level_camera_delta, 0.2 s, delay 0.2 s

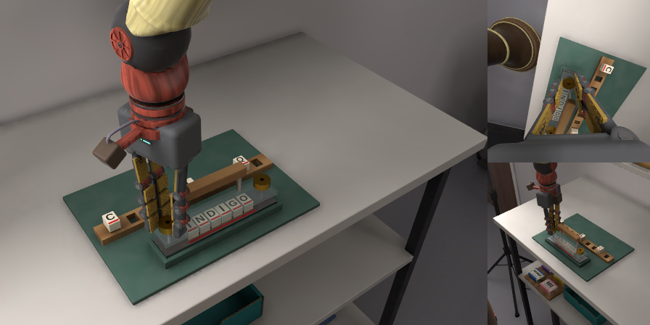R -88 521 507, 0 100 0, -84 0 55, 25. Camera 597, 2 64 77, 100 -3 0

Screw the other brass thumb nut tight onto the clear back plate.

R499500501500543500515
